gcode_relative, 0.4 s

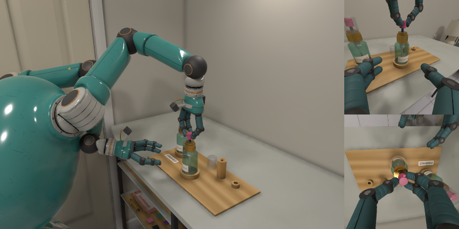R 355 -436 174, 7 10 -99, 33 94 12, 11, tips 0 -14 144, 12 16 146, -12 12 146. L 280 -342 95, 62 -75 -23, -77 -64 -1, 83, tips 0 51 146, 12 -49 146, -12 -50 146. Camera -326 -880 533, 75 57 -33, 61 -80 -1

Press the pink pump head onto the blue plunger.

T1 G91 G1 X-0.1 Y-0.1 Z10.3 A0.0 B0.0 C0.0 S52.5
T1 M100 (thumb) 0.0 -23.4 1.5
T1 M100 (index) 0.0 21.6 0.3
T1 M100 (middle) 0.0 25.5 0.4
T2 G91 G1 X0.0 Y0.0 Z0.0 A0.0 B0.0 C0.0 S83.3
